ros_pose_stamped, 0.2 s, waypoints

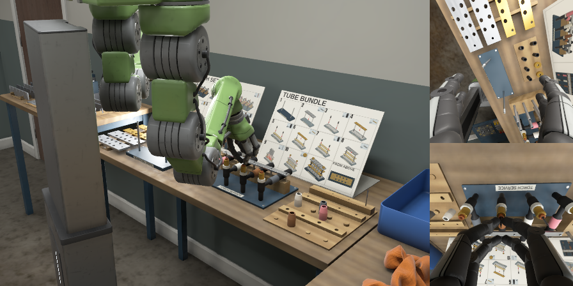R 448 107 984, 35 8 -93, -29 96 -3, 1, tips 18 -9 147, 18 9 147, -18 8 146, -18 -7 146. L 301 588 1068, 0 0 -100, 100 -9 0, 126, tips 18 74 147, 18 -74 147, -18 -74 147, -18 74 147. Base. Camera -263 -995 1529, 44 82 -35, 88 -48 0
right_pose: {position: {x: 0.4478, y: 0.1074, z: 0.9838}, orientation: {x: -0.145, y: 0.972, z: 0.014, w: 0.183}}
right_gripper: {position: 0.0015}
right_thumb: {thumb_x: 0.0183, thumb_y: -0.0088, thumb_z: 0.1472}
right_index: {index_x: 0.0184, index_y: 0.0086, index_z: 0.1470}
right_middle: {middle_x: -0.0184, middle_y: 0.0078, middle_z: 0.1461}
right_ring: {ring_x: -0.0184, ring_y: -0.0074, ring_z: 0.1463}
left_pose: {position: {x: 0.3014, y: 0.5885, z: 1.0685}, orientation: {x: -0.738, y: -0.675, z: 0.000, w: 0.001}}
left_gripper: {position: 0.1261}
left_thumb: {thumb_x: 0.0184, thumb_y: 0.0740, thumb_z: 0.1466}
left_index: {index_x: 0.0184, index_y: -0.0741, index_z: 0.1465}
left_middle: {middle_x: -0.0184, middle_y: -0.0741, middle_z: 0.1465}
left_ring: {ring_x: -0.0184, ring_y: 0.0741, ring_z: 0.1465}
base: {forward: 0.0000, left: 0.0000, turn_left: 0.000}

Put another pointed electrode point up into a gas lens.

right_pose: {position: {x: 0.4479, y: 0.1074, z: 0.9837}, orientation: {x: -0.145, y: 0.972, z: 0.014, w: 0.183}}
right_gripper: {position: 0.0053}
right_thumb: {thumb_x: 0.0183, thumb_y: -0.0113, thumb_z: 0.1472}
right_index: {index_x: 0.0184, index_y: 0.0111, index_z: 0.1470}
right_middle: {middle_x: -0.0184, middle_y: 0.0102, middle_z: 0.1461}
right_ring: {ring_x: -0.0184, ring_y: -0.0099, ring_z: 0.1462}
base: {forward: 0.0001, left: 0.0000, turn_left: 0.000}
